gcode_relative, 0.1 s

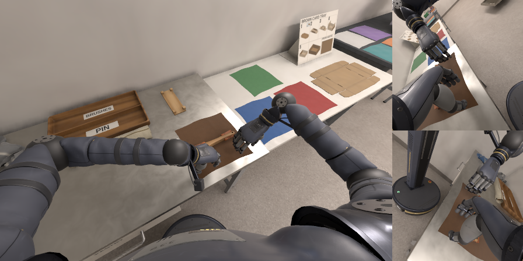R 402 -271 908, 0 -1 -100, -34 94 -1, 50, tips 15 14 124, 21 79 126, 4 79 125, -13 80 122, -28 82 110. L 339 -88 907, 0 0 -100, -34 94 0, 50, tips 15 -14 125, 21 -79 126, 4 -79 126, -12 -80 122, -28 -82 109. Base. Head -9 54. Camera 122 -11 1470, 58 -9 -81, -15 -99 0

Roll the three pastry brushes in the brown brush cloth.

T1 G91 G1 X-0.9 Y0.1 Z-2.0 A0.0 B0.0 C0.0 S39.1
T1 M100 (thumb) 1.0 8.0 0.0
T1 M100 (index) 0.0 -4.0 0.0
T1 M100 (middle) 0.0 -3.1 0.0
T2 G91 G1 X0.0 Y-0.1 Z-3.0 A0.0 B0.0 C0.0 S39.6
T2 M100 (thumb) 0.0 -7.0 -2.0
T2 M100 (index) 0.0 3.0 -1.0
T2 M100 (middle) 1.0 2.4 -1.0
